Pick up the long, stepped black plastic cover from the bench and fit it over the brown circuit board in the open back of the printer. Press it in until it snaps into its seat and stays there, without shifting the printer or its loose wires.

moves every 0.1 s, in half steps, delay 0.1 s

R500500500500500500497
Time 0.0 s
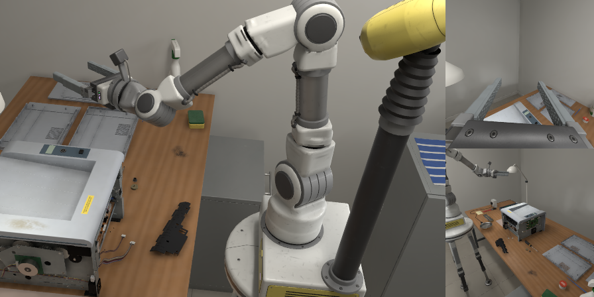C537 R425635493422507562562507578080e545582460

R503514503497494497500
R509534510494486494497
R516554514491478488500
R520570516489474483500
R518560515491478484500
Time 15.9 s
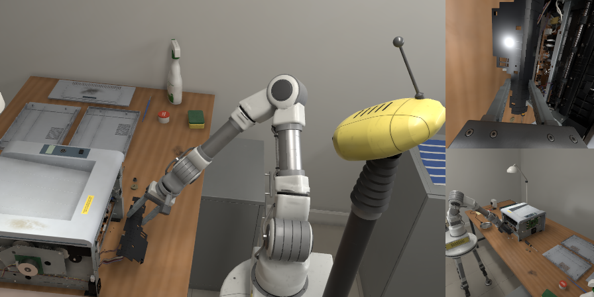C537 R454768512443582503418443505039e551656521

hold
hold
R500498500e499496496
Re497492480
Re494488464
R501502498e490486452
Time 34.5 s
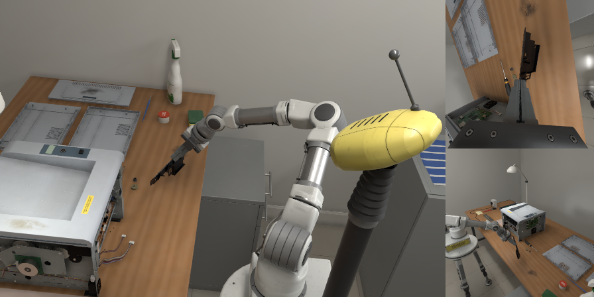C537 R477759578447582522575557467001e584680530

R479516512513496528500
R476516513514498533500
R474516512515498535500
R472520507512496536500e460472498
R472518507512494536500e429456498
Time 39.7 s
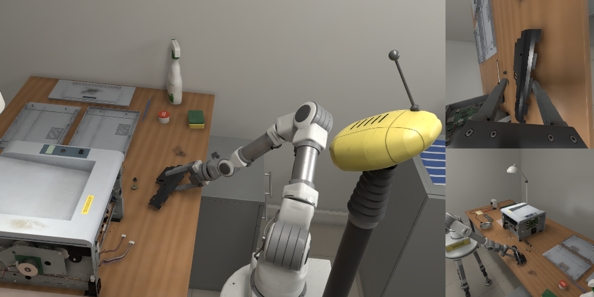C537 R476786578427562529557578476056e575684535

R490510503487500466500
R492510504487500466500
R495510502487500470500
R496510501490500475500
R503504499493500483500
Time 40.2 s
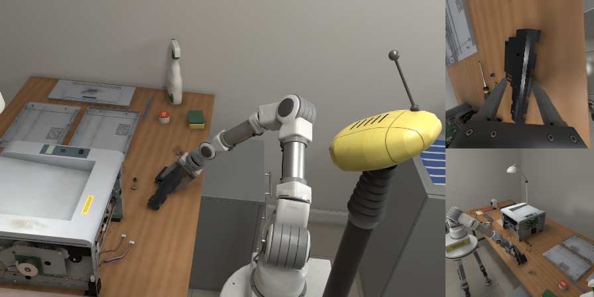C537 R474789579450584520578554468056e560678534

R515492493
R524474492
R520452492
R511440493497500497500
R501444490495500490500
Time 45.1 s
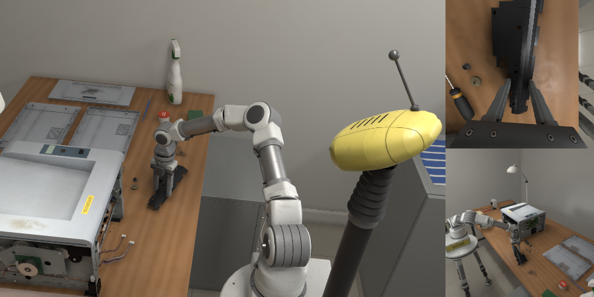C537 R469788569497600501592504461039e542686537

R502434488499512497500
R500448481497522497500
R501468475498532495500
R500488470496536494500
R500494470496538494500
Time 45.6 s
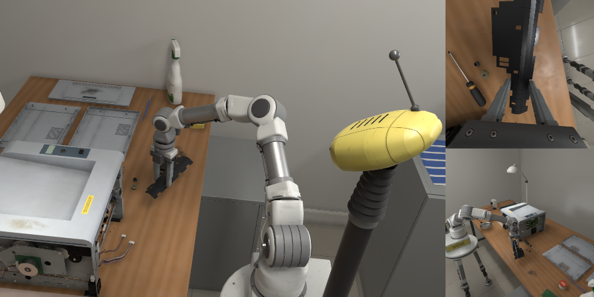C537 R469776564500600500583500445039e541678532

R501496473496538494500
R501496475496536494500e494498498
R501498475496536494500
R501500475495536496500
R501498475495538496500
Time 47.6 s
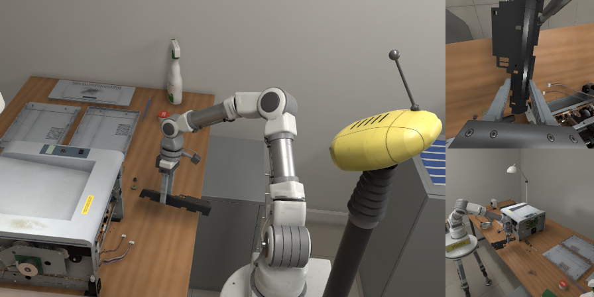C537 R474773542492597478467477409039e548669527

R499496478492538504500
R497496478492536504500
R494496476492536506500e509478480
R487496476492536506500e505478480
R482494474494536506500e506482483
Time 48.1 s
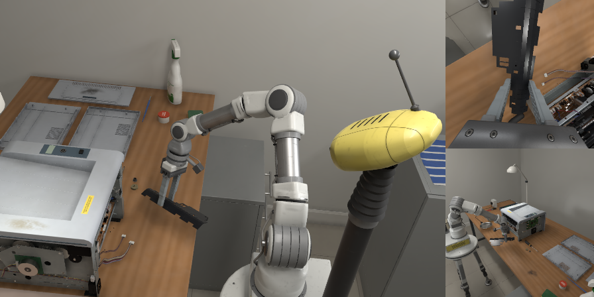C537 R474772535479595476437468429039e552663522

R479494471493536508500e506484483
R473494469492536510500e502482482
R470494470492536510500e500482483
R468494470494536511500e498482482
R469494468494536511500
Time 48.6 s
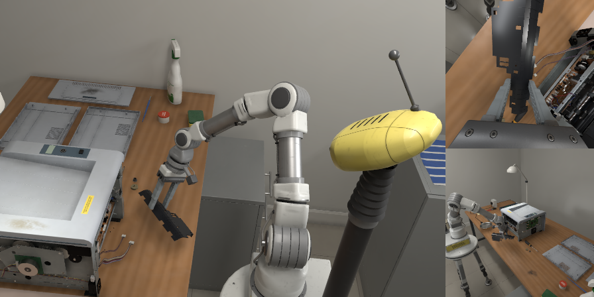C537 R467771528464591480421459455039e553659518

R470494466496534511500
R470492466496536511500
R472494466496536511500
R474494465496534511500
R474494465499534510500
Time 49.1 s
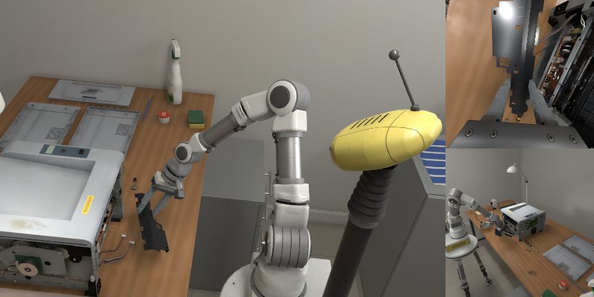C537 R459769519450586490415449484039e549653511

R476494466499532510500
R480496474499524508500
R489498483500516506500
R493498491501510503500
R496498494499506502500
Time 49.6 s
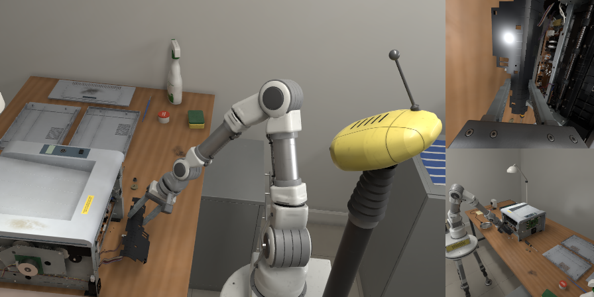C537 R454768512443582502418443503039e544649503

hold
hold
R500500500500500500500
R500500500
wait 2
R488492498501500515500
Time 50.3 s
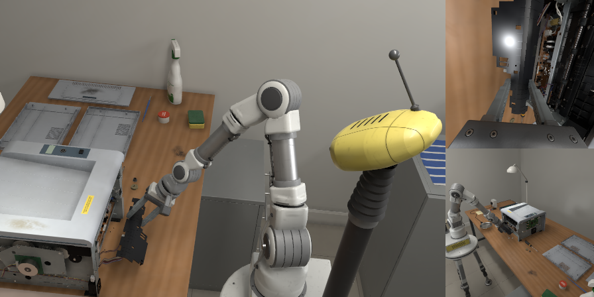C537 R454768512443582503418442505039e543649503

R478484496502500530500
R474478497501500539500
R472476496501500539500
R471476498502500541500
R471478498503500539500
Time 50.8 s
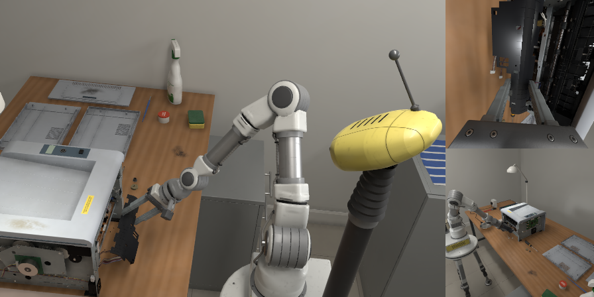C537 R448763511423563504437423504039e555662521

R472482496501500539500
R469486497501500539500
R470494500501500539500
R470500502502500537500
R474506501502500530500
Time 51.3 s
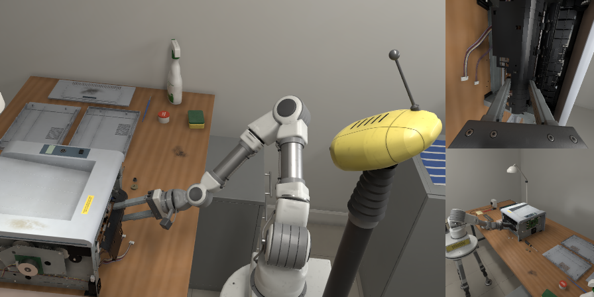C537 R440760510406533505467405503039e561691540

R483512500501500520500
R492516499501500509500
R496514501
hold
R498504499
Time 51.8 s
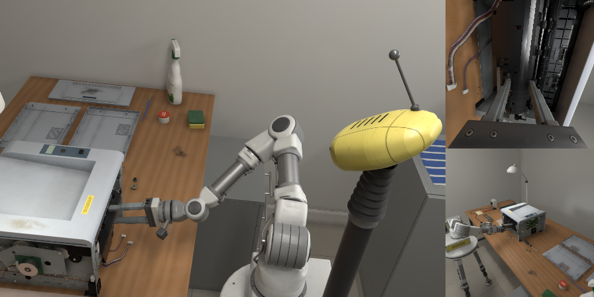C537 R437763511402520505480402502039e560703544

R498502499
hold
hold
R498500499
hold
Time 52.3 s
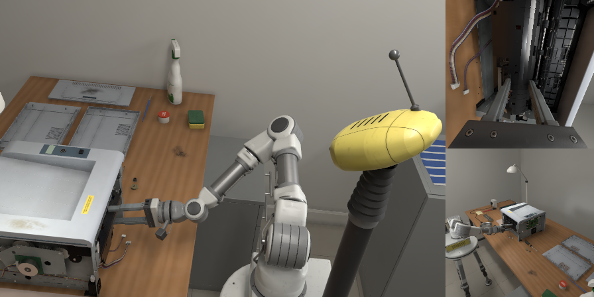C537 R436763511402521505479402502039e560703544

hold
hold
R496500501
R491498501500502500500
R491500501
R492500499
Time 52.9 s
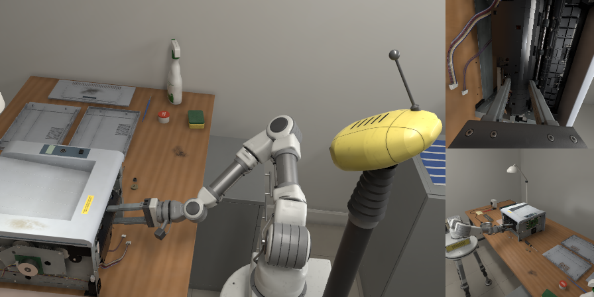C537 R435763511402521506479402502039e559703544

R489500500
R487500500
R485500501
R485500501
R485500501
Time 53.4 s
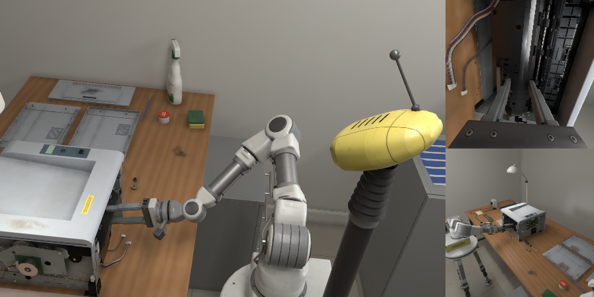C537 R435763511402521506479402502039e558703544

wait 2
R491500501
R498500499
R500500500
R503500499
hold
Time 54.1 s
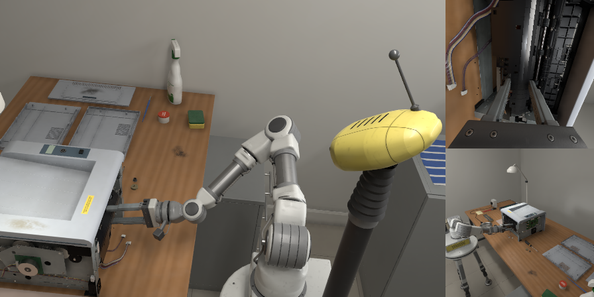C537 R435763511402520507480402502039e558704545

hold
hold
R503502499498500499510
R503502499498500499505
hold
hold
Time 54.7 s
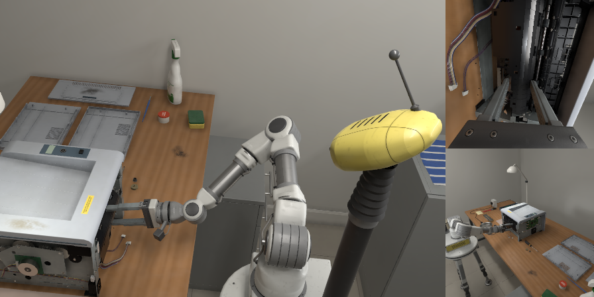C537 R436763510402521507479402503044e558704545

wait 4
R502498501
R504498499
R509498499
R511498500
R511496500
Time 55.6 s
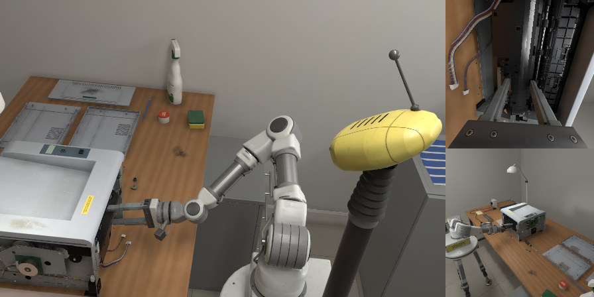C537 R437763510402521507479402503044e560703544

R511496500
R509498499
hold
hold
hold
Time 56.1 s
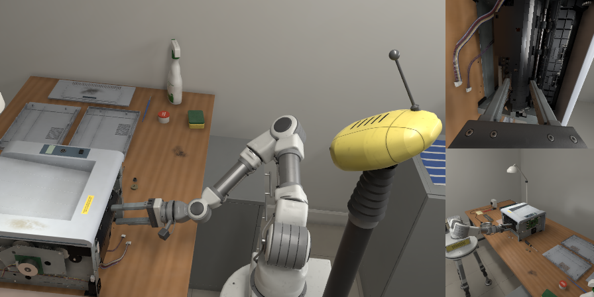C537 R439762510402521507479402503044e562703544

R522496499
R543492498501500498536
R552488497500500489500
R546490495499498480500e526410463
R537492496497498471500e506380449
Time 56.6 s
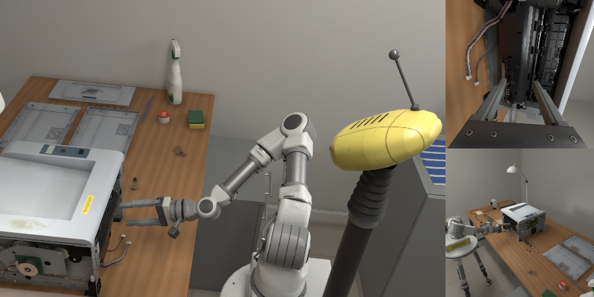C537 R448760510404528506472404503074e569693540

R528494499498500465500e489372435
R522494499498500463500
R522494497498500463500
R523494500498500463500
R523494500498500463500
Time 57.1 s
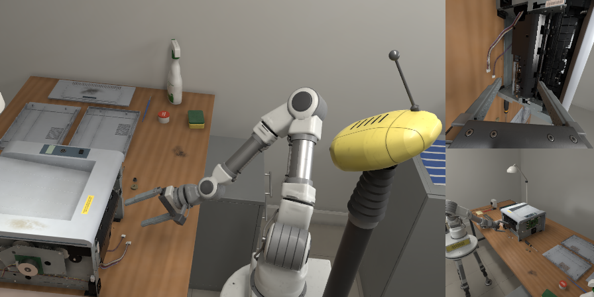C537 R455759509418557505443418504080e565662520

R524494498498500465500
R520494497498500470500
R513494500499500480500
R504498499
hold
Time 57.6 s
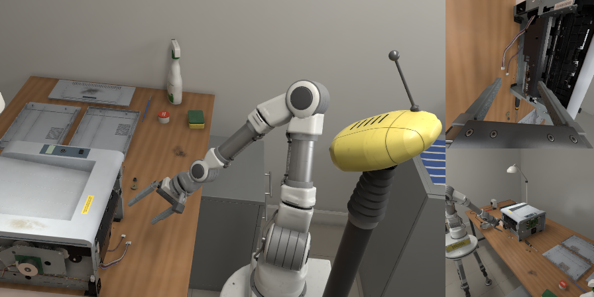C537 R459758509432573504427432505080e560648503

hold
hold
hold
hold
hold
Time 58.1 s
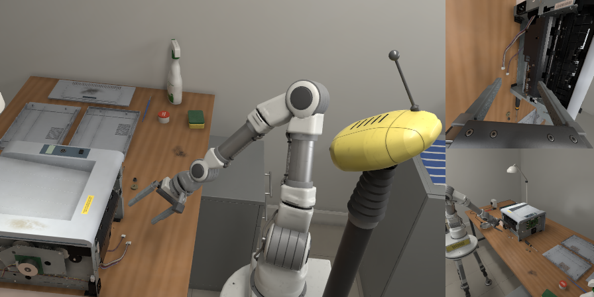C537 R459758509432573504427432505080e560649504

hold
hold
hold
hold
hold
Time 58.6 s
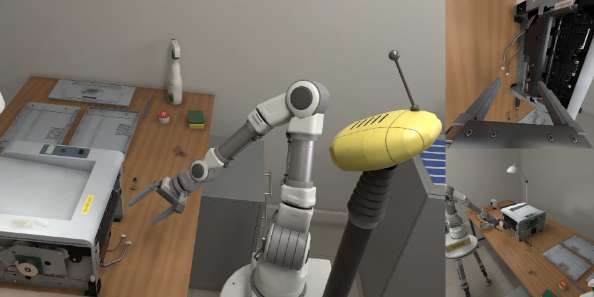C537 R459758509432573504427432505080e560649504

done
